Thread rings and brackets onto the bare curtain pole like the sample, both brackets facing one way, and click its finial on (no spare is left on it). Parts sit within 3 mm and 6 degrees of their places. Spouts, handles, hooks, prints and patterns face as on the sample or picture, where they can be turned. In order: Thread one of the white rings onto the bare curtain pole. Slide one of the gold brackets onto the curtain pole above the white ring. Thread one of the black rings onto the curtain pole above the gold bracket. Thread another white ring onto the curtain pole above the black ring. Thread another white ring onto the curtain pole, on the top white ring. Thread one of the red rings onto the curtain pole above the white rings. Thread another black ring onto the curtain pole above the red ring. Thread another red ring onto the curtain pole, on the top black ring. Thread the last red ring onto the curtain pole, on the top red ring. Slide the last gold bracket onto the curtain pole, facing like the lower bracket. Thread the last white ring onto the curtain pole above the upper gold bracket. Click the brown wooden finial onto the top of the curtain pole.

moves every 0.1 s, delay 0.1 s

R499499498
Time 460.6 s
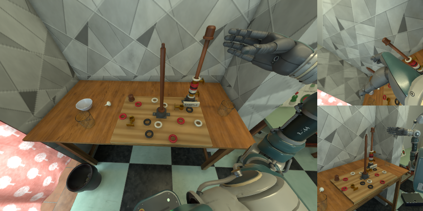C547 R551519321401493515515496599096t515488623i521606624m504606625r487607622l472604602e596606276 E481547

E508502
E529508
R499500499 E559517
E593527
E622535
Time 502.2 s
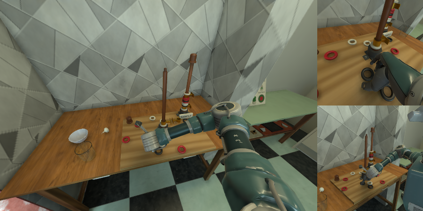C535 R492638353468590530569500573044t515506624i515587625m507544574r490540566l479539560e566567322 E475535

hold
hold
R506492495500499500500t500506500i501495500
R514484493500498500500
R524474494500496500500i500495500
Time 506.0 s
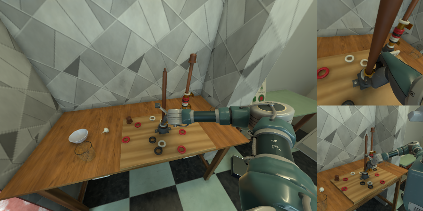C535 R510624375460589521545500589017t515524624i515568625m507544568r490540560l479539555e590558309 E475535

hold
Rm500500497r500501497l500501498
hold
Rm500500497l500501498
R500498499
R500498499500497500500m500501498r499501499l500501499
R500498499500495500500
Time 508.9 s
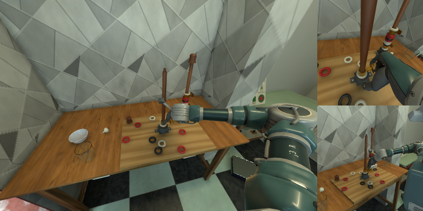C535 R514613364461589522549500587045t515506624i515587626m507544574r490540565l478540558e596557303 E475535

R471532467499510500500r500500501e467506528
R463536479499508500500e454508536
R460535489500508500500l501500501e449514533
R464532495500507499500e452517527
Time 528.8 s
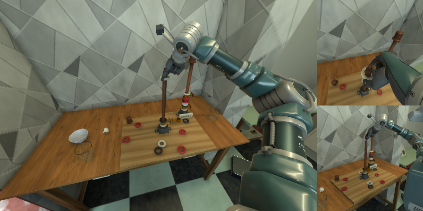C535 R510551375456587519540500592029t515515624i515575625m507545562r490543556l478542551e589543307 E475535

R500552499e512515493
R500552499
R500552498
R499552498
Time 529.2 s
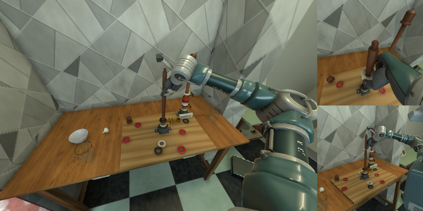C535 R510571375456587520541500591029t515515624i515575625m507545562r490543556l478542551e593548305 E475535

R499552499
R499551499
R499551498
R499549498
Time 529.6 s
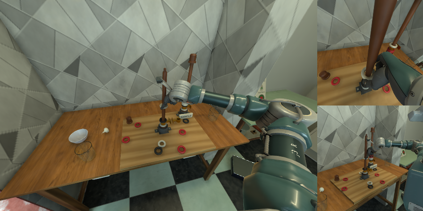C535 R510595375456588520541500591029t515515624i515575625m507545562r490543556l478542551e595556305 E475535

R500543498e499510502
R500535499e499506501
R499523499
R499514498
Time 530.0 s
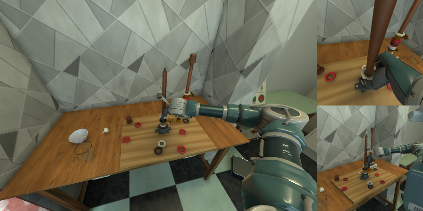C535 R510613375456588520541500591029t515515624i515575625m507545562r490543556l478542551e594560305 E475535

R499507498
R500503499
hold
Rt502509499
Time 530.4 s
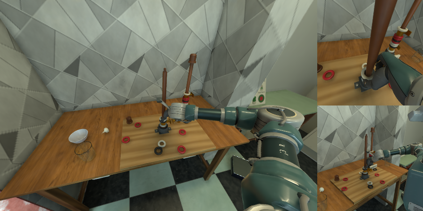C535 R510616375456588520541500591029t515515624i515575625m507545562r490543556l478542551e594560306 E475535

hold
hold
R500500499t500505500i500496500
R500501499t499500500i500501500
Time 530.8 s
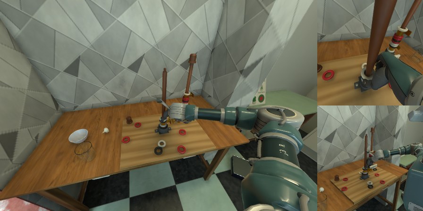C535 R510616375456588520541500591029t516515624i515575625m507545562r490543556l478542551e594560306 E475535

R500502498t499499500
R500501498t499498500i500501500
Rt499498500i500502500
Rt500497500i500503500
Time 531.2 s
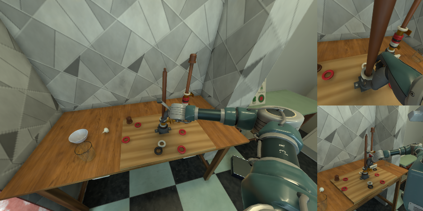C535 R510617375456588520541500591033t515513625i515577626m507545562r490543556l478542551e594561305 E475535

Rt500492500i500509500m500499504r500499504l500499501
R500499499i500510500m500499506l501497503
R505495496t500495500i500507500m500501507r500498507l501498505
R512490492500498500500m500500506l500499503
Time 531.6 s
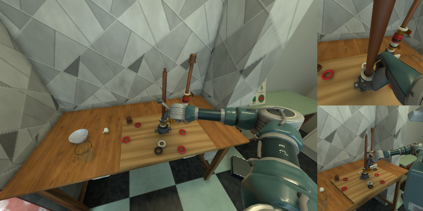C535 R510617375456588520541500591043t515507625i515586626m507544567r490542559l479540553e594561305 E475535

R520487480500492499500m500500506r500500503l500500502
R523489469500486499500r500500502l500500502
R518495462500483499500r500500502
R509503461499482498500
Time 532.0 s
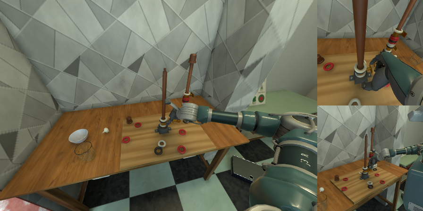C535 R519613364454588512525500597045t515506625i515587626m507544574r490541564l478539557e606560292 E475535

R499511465499481498500r500500502l500500502
R492517470499480498500r500499501
R487522476500480499500r500499501
R484524481500481499500
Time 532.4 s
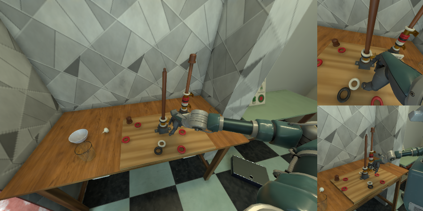C535 R517619351455589499497500600045t515506625i515587626m507544574r490540566l478539559e610560286 E475535

R481527486500481499500l501500501
R480529489500482499500
R482528492500484499500
R485526494500486499500
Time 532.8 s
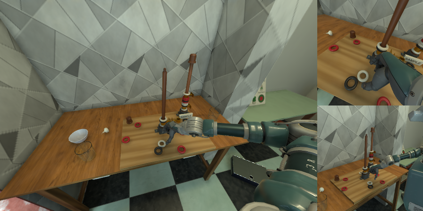C535 R510631346459590487471500596045t515506625i515587626m507544574r490540566l479539560e606562292 E475535

R490520497501490499500
R495515498501494499500
R498508498
R499503498500499500500
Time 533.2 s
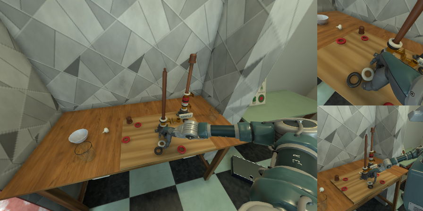C535 R507638346461591484461500592045t515506625i515587626m507544574r490540566l479539560e603564295 E475535

hold
R499500499
hold
hold
R500505501t500502500i500498500e497498504
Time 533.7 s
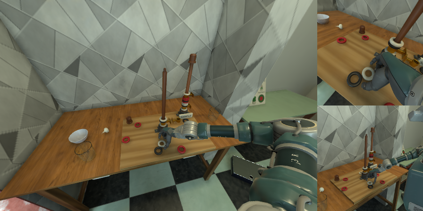C535 R507639345461591483461500592045t515506625i515587626m507544574r490540566l479539560e603564295 E475535

R501511502t500504500i500496500
R500512502
R500509499t500504500i500496500
Rt500503500
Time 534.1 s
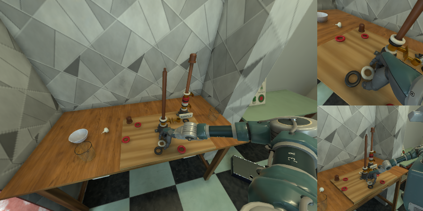C535 R507642347461591483461500592040t515509625i515583626m507544574r490540566l479539560e602564297 E475535

hold
Rt500501500
Rt500506500i501493500m500500499r500500499l500500499
Rt500510499i501489499m500500497r500500497l500500497
Rt500512499i501488499
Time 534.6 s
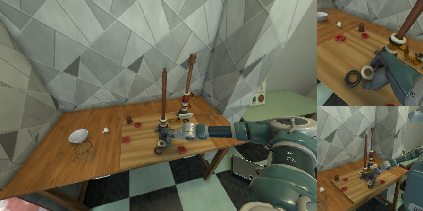C535 R507642347461591483461500592038t516509625i515581626m507544573r490540566l479539559e601564297 E475535

Rt500513499i501489499m500500497r500500497l501500497
R499500499i500494499m500500497r500500497l501501497
R499499499i500494499m500500497r500500497
Rt499510499i500493499m500500497r500500497l500500498
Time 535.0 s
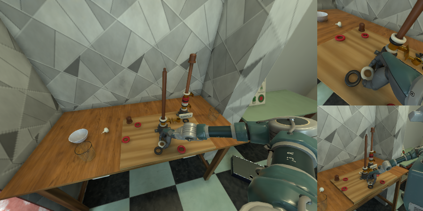C535 R507642347461591483461500592030t516514624i515574625m507544569r490540562l479540555e601564297 E475535

R500499499t500510499m500500497r500500497l500500498
Ri501492499m500500497l500500498
hold
Rm500500497r500501498l500501498
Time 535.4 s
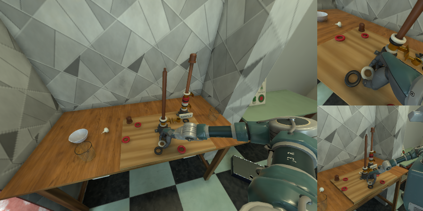C535 R507642347461591483461500592029t516515624i515575625m507544566r491540559l479540553e602564297 E475535

hold
hold
Rm500501499r499501499l500501499
R499498498
R499496499
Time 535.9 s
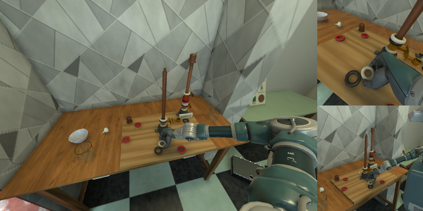C535 R507642347461591484461500592029t516515624i515575625m507545563r490541557l478541551e602564297 E475535

R499486500500501500500r500502500
R499475500500503500500
R498461503500506500500
R499451505500509500500
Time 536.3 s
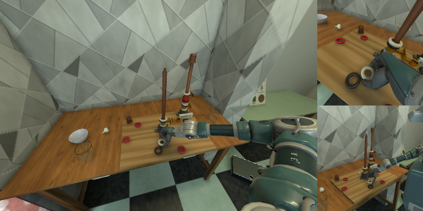C535 R507635347461591485464500593030t516515624i515575625m507545563r490543556l478542551e604562295 E475535

R501446506500511500500
R505446504500512499500
R508446502500511499500
R511445501500511500500
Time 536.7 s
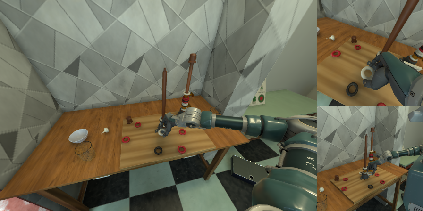C535 R508615350459591490477500597030t516515624i515575625m507545563r490543556l478542551e606559292 E475535

R513446500500510500500
R514446499501509500500
R513446498500509500500
R513446498500509500500
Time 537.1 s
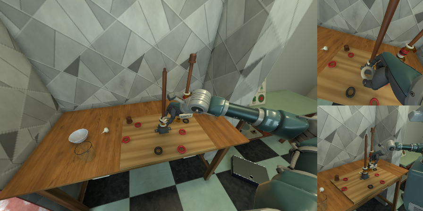C535 R514590350458591498493500600030t516515624i515575625m507545563r490543556l478542551e609557288 E475535

R512446500500509499500
R511446501500509499500
R510446503500509500500e493485507
R508446505500509500500e491483511
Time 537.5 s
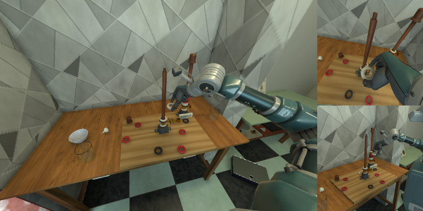C535 R519570351458591502505500600030t516515624i515575625m507545563r490543556l478542551e607554289 E475535

R505445508501509500500
R501447511500509500500
R496448516500509500500
R491451521500510500500
